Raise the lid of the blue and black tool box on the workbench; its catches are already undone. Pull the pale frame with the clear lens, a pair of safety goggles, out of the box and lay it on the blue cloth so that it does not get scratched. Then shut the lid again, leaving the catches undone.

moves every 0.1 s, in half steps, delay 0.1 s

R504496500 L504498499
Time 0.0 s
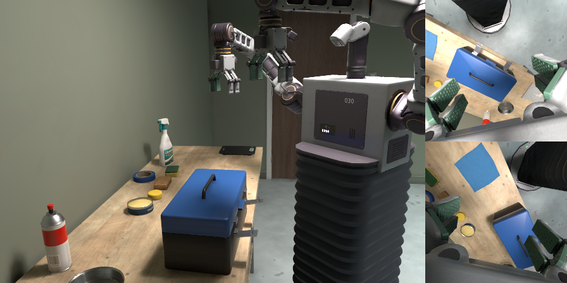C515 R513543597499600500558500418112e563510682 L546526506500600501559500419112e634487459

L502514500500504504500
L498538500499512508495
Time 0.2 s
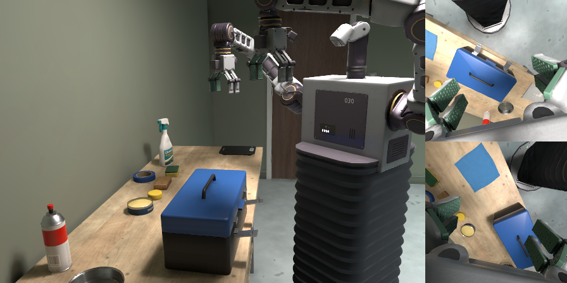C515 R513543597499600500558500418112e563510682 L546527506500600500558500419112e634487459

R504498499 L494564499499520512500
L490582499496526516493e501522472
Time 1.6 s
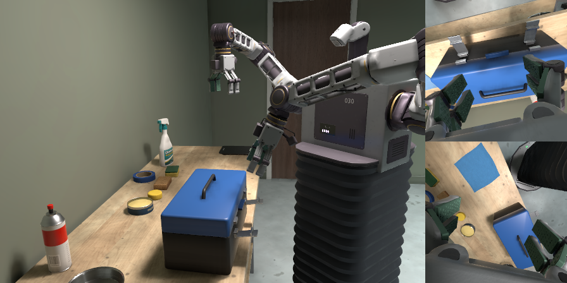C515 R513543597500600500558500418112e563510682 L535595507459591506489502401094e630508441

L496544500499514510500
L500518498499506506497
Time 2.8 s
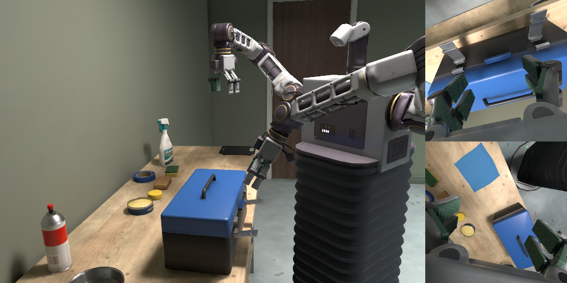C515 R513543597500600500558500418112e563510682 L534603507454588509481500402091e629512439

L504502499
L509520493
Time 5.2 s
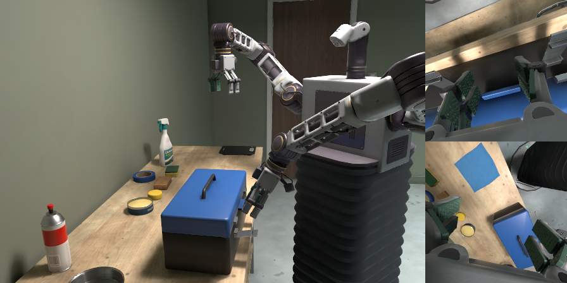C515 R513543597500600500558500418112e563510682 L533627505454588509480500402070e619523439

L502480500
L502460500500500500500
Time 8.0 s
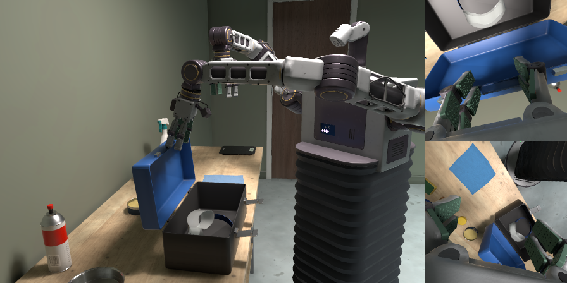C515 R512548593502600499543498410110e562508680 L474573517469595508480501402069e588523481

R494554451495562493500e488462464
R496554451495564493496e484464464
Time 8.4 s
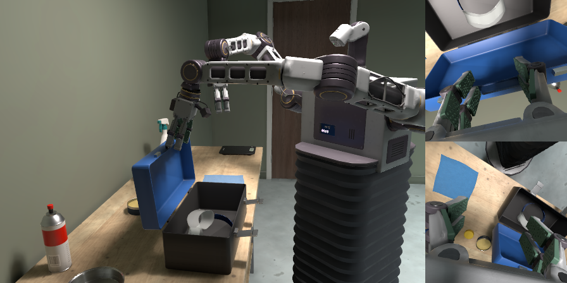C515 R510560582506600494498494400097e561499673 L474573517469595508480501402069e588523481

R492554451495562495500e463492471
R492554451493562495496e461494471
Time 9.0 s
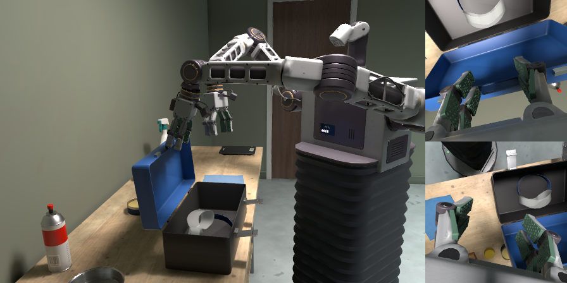C515 R506578566506599485434493425084e551495662 L474573517469595508480501402069e588523481

R490552450493564495500e463494455
R490552450495564493496e460498453
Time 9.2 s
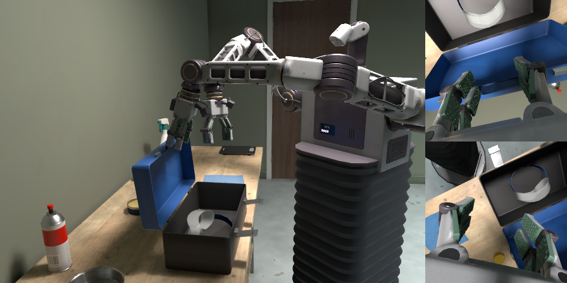C515 R505585561505598482418493443080e547495658 L474573517469595508480501402069e588523481

R490554450495564493500e460494447
R490554450495564493496
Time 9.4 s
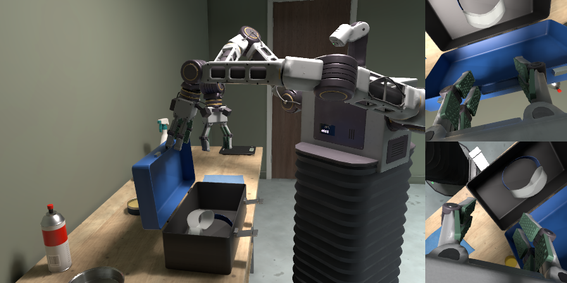C515 R503591556503598480407496464076e543494653 L474573517469595508480501402069e588523481

R490552450495564495500
R492552453495562495496
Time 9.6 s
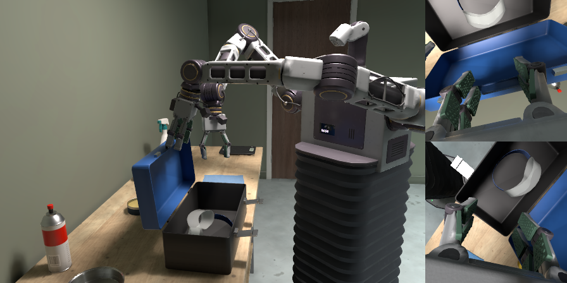C515 R502597550501598478401498487072e540491645 L474573517469595508480501402069e588523481

R492548455493558495500e478488421
R491544459495554495500e467510443
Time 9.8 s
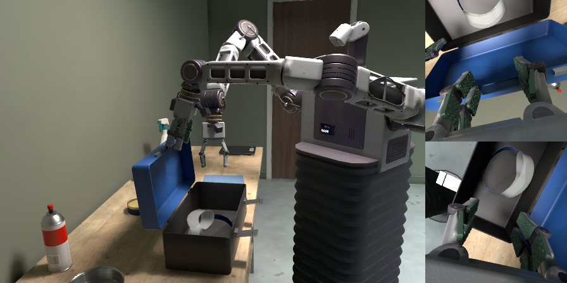C515 R501603545498597476400500509068e538488636 L474573517469595508480501402069e588523481

R493540463495550495495e459526461
R492540465495548495500e456532468 L504502500
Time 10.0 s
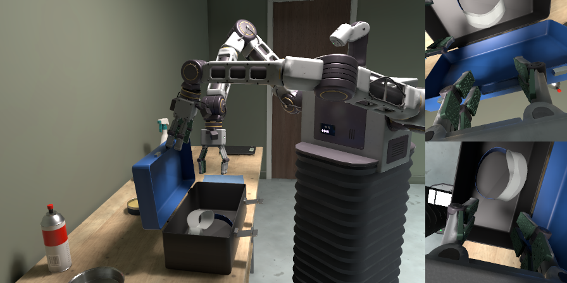C515 R500608541495597476404502529065e536488629 L474573517469595508480501402069e588523481

R493538463496548498500e456534468
R492536465496544498500e457536471
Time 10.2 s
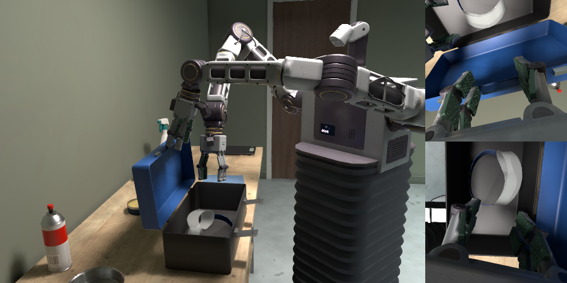C515 R499613537493597475411505545063e532491626 L474573517469595508480501402069e588523481

R496530469496540498500e461536473
R498518480496526498500e474526483
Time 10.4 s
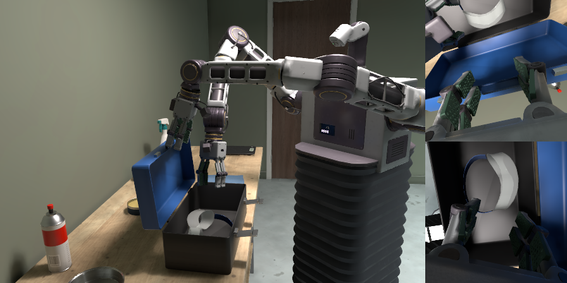C515 R498617533490596475419507558063e527495622 L474573517469595508480501402069e588523481

R501504492498510500497e487514492
Re494508497
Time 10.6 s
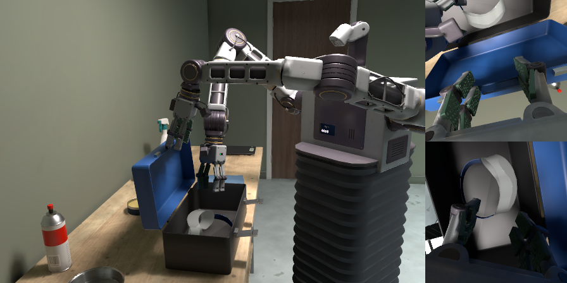C515 R497619531489596475424508565063e525497620 L474573517469595508480501402069e588523481

hold
hold
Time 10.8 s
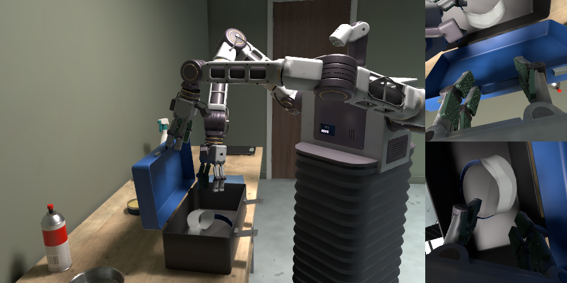C515 R497619531489596475424508565060e525497620 L474573517469595508480501402069e588523481

hold
hold
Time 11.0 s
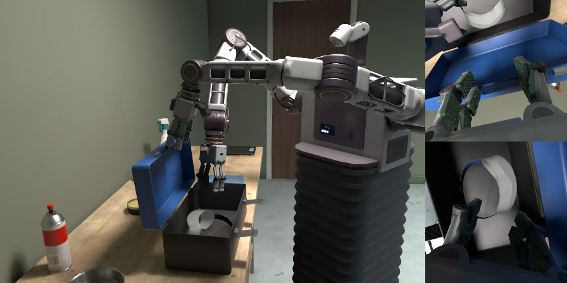C515 R498619531489596475424508565060e525497620 L474573517469595508480501402069e588523481

hold
R506496501
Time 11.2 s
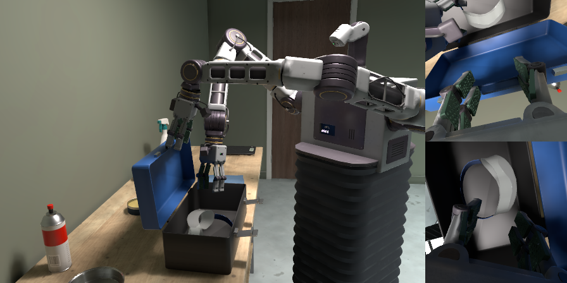C515 R497619531489596475424508565060e525497620 L474573517469595508480501402069e588523481

hold
hold
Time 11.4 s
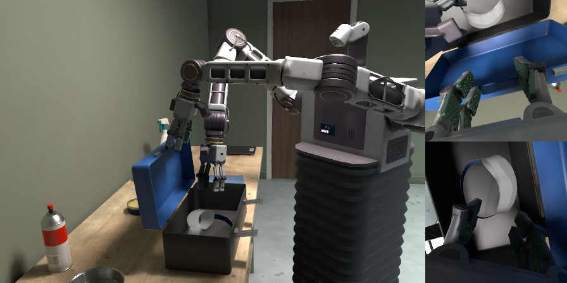C515 R498619531489596475424508565060e525497621 L474573517469595508480501402069e588523481

R487516494500498500500e472534501
R471538486500496500500e449566504
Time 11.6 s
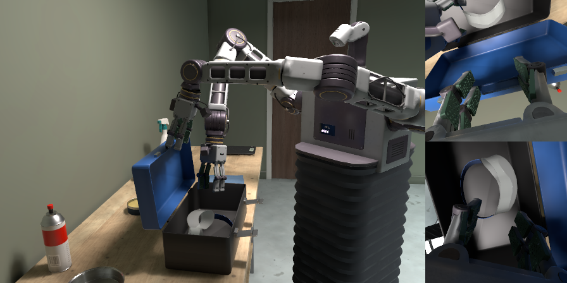C515 R498619531489596475424508565060e525497621 L474573517469595508480501402069e588523481

R472566482e445574485
R480580479e452568464
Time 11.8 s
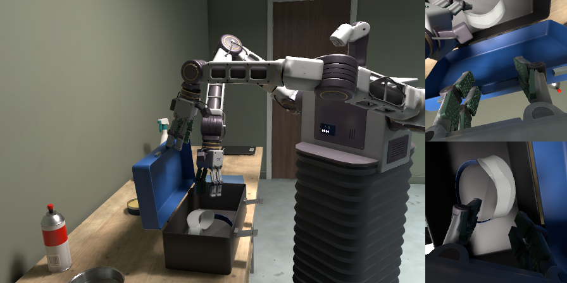C515 R494624529490596475423508563060e520503621 L474573517469595508480501402069e588523481

R492574481e460562467
R498556482e468558480
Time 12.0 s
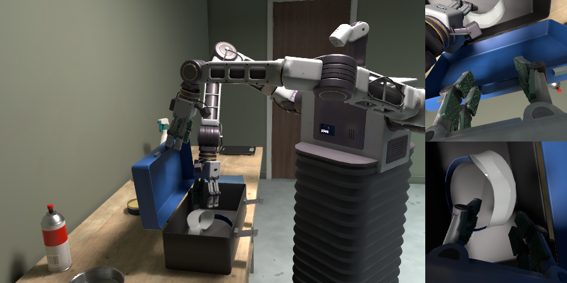C515 R492634527490596476423508563060e515510617 L473573517469595508480501402069e588523481

R499540488e475554493
R499530492e478548499
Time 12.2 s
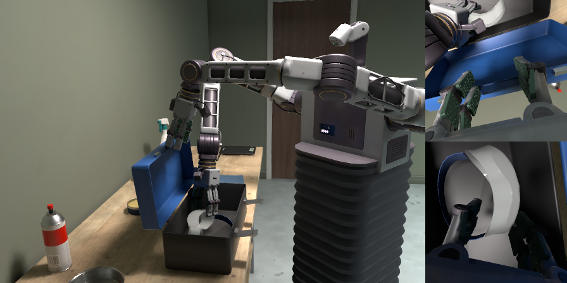C515 R491640525490596475423508564060e512516615 L473573517469595508480501402069e588523481

R501516494e486532500
hold
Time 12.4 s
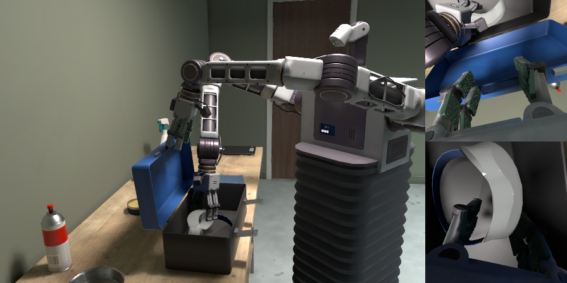C515 R491643525490596475423508564060e510521615 L474573517469595508480501402069e588523481

hold
R504496500500500500460
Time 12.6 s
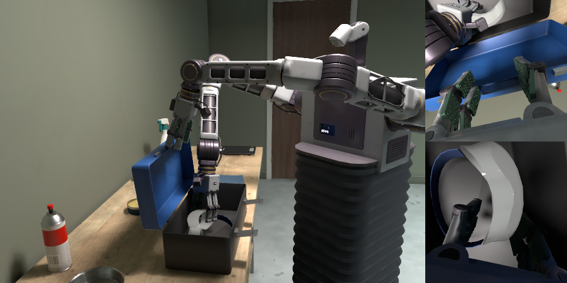C515 R491643525490596475423508564060e510522615 L474573517469595508480501402069e588523481

R504496500500500500460
R504496500500500502460
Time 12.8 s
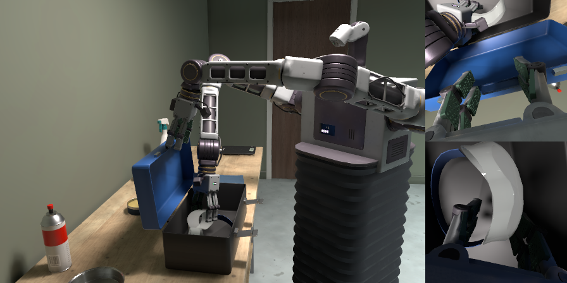C515 R491643525490596475423508564056e510522616 L474573517469595508480501402069e588523481

R504496500500500502460
R502498500500500500490
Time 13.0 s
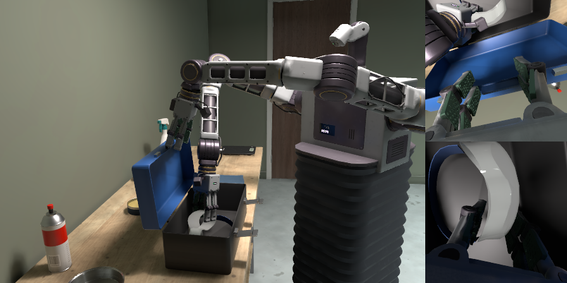C515 R491643525489596475423508563044e510522616 L474573517469595508480501402069e588523481

R502498500500500500490
R502498500500500500490
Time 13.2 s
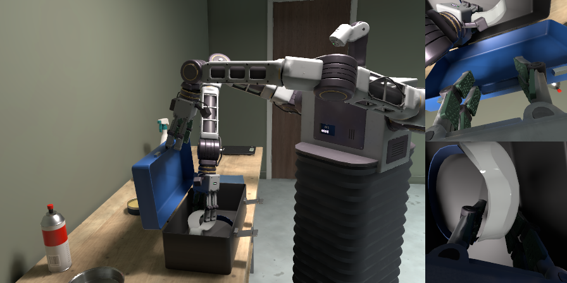C515 R491643525489596475423508563044e510521616 L474573517469595508480501402069e588523481

hold
hold
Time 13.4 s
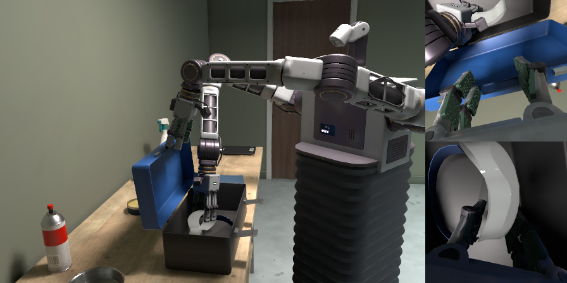C515 R491643525489596475423508563044e510521615 L474573517469595508480501402069e588523481

hold
hold
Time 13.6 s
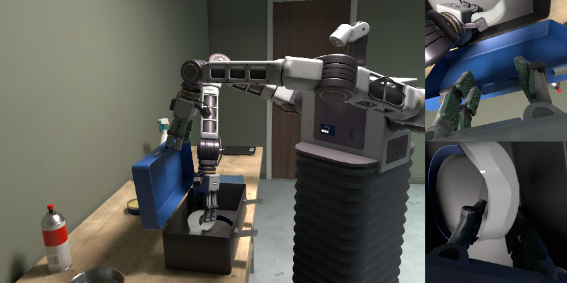C515 R491643525489596475423508563044e510522616 L474573517469595508480501402069e588523481

R503472504
R504442513
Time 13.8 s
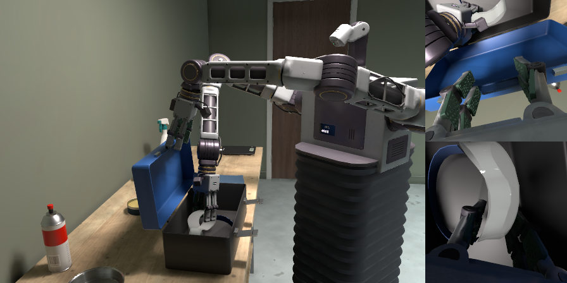C515 R491643525489596475423508563044e510522616 L474573517469595508480501402069e588523481

R505416527
R509408541
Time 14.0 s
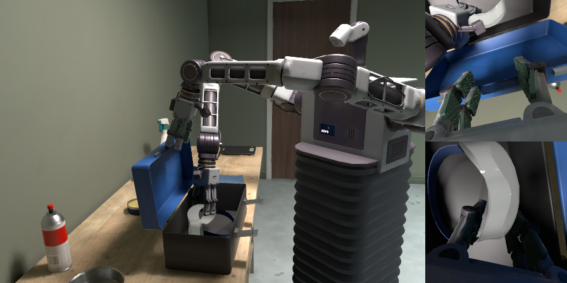C515 R491636527489596475423508563044e511519619 L473573517469595508480501402069e588523481

R512402546e528484584
R516404548
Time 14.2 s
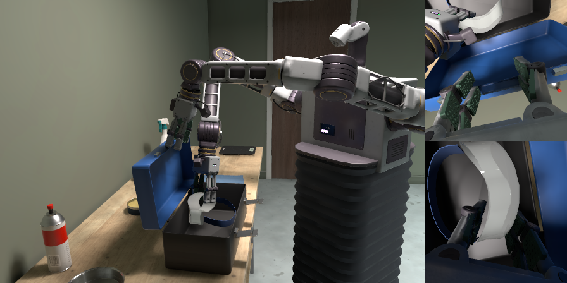C515 R491626532489596475423508563044e514516628 L474573517469595508480501402069e588523481

R521412559
R526426570
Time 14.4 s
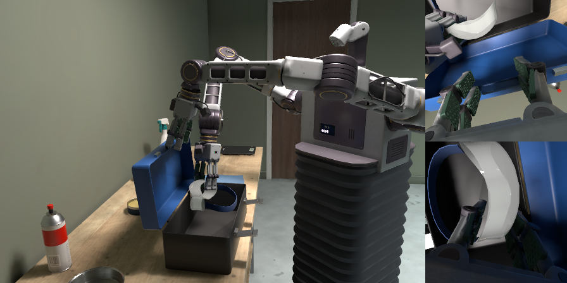C515 R493616537489596474423508564044e517514638 L474573517469595508480501402069e588523481

R525450574
R523470575
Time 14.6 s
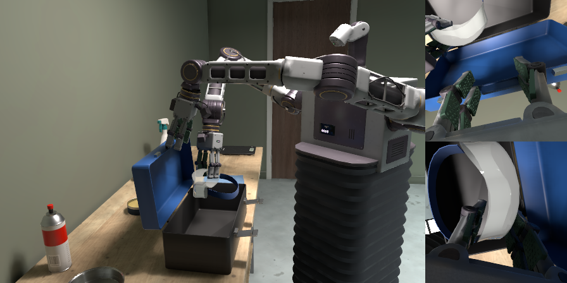C515 R495609545489596474423508564044e522515649 L474573517469595508480501402069e588523481

R518484567e529556576
R512490546e518548551
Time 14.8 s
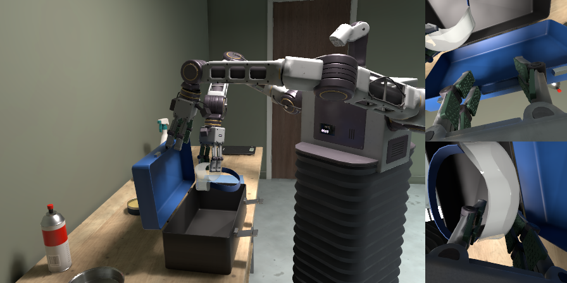C515 R497607553489596474423508564044e526520660 L474573517469595508480501402069e588523481

R509494527e509532527
R507494521e508522519
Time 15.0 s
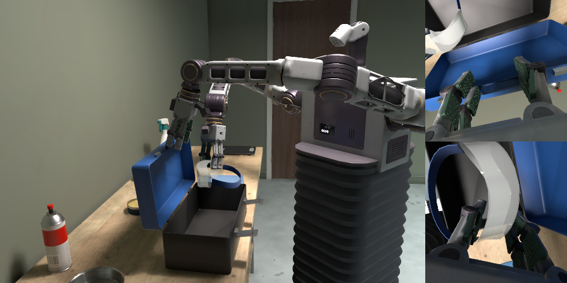C515 R497606558489596475423508564044e529526667 L474573517469595508480501402069e588523481

R507496521500500500500e509526521 L506502499
R507494523
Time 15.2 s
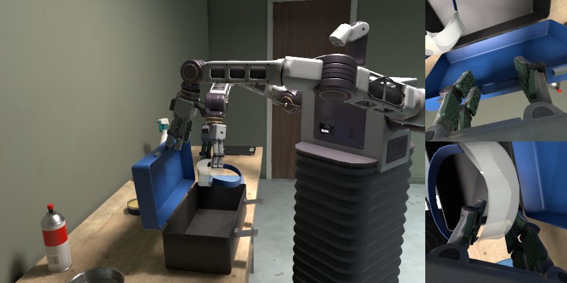C515 R498606560489596475424508564044e530529669 L474573517469595508480501402069e588523481

R507494523
R505494523
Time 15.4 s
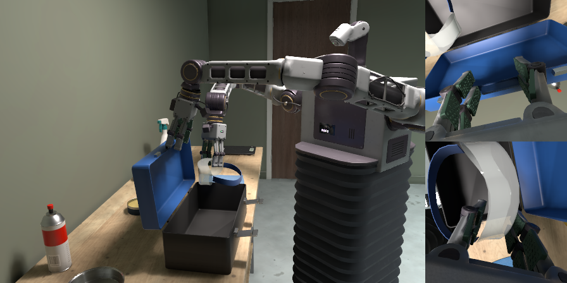C515 R498606563489596475423508564044e531533672 L474573517469595508480501402069e588523481

R505494523e509572523
R507494521500498500500e508600519
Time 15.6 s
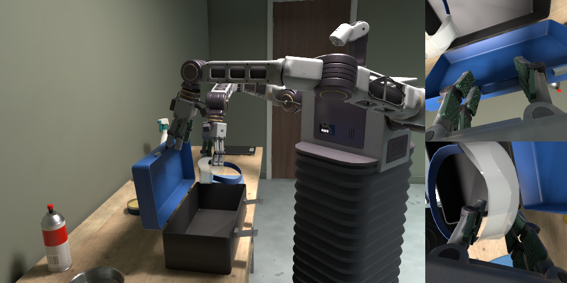C515 R498605565489596475424508564044e533539675 L474573517469595508480501402069e588523481

R508496517e505614511 Le495512511
R506494515500498502500e506610499
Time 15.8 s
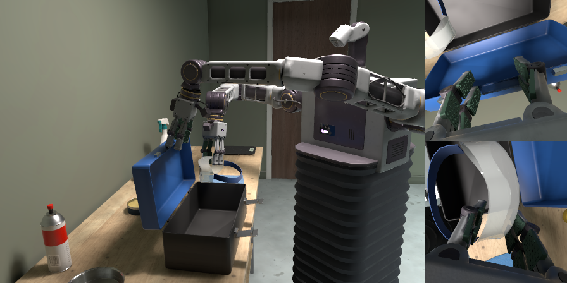C515 R499605567490596474423509563044e534550678 L474573517469595508480501402069e588523481

R506496517e511612491
R506498519e515590492
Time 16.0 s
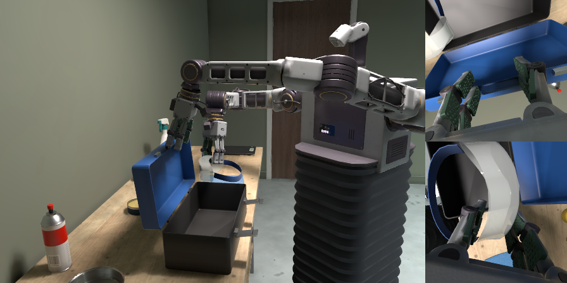C515 R499605568490596474423509563044e534564678 L474573517469595508480501402069e588523481

R508498517e513554494
R506498517
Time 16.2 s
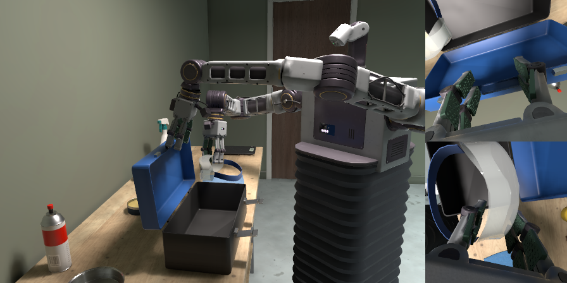C515 R499605570490596474423509563044e536575677 L474573517469595508480501402069e588523481

R504496517
R506496517
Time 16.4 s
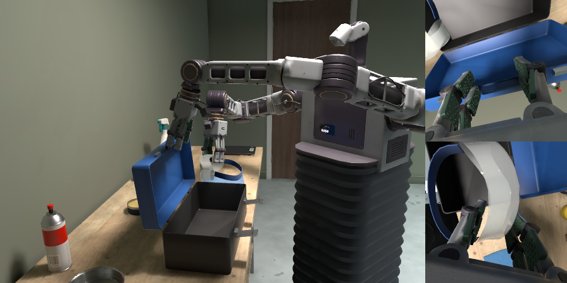C515 R499605572489596474423508563044e538579677 L474573517469595508480501402069e588523480

R506496517
R504496517
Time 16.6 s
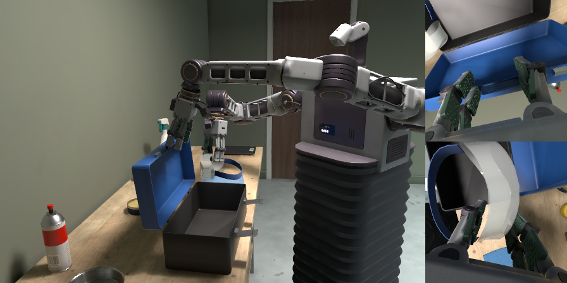C515 R500605574490596474423508563044e540582677 L474573517469595508480501402069e588523480

R504496517
R504496517
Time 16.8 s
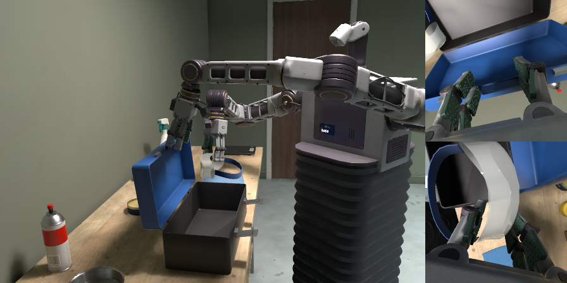C515 R500605576490596474423508563044e541584678 L474573517469595508480501402069e588523481

R504496515
R507498527
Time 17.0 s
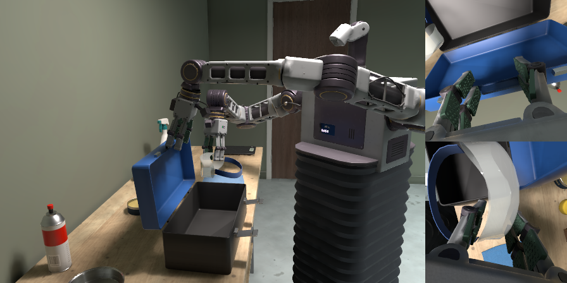C515 R500605578490596474423509563044e543586678 L474573517469595508480501402069e588523481

R507498557
R508500582
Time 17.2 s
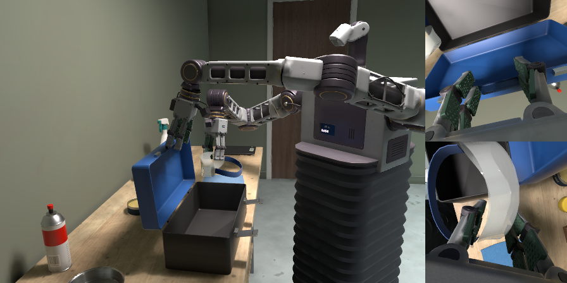C515 R500605581490596474423508563044e546589678 L474573517469595508480501402069e588523481

R508508596502502500500
R508516602
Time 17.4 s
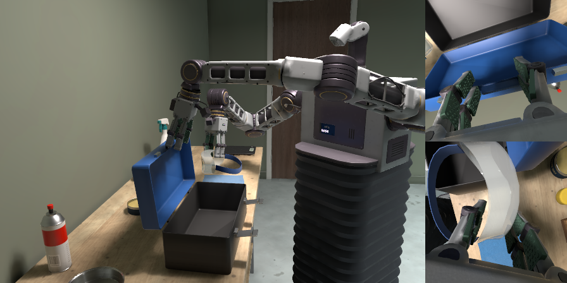C515 R500606591490596474423509563044e554597679 L474573517469595508480501402069e588523481

R508524602
R506534599502500500500
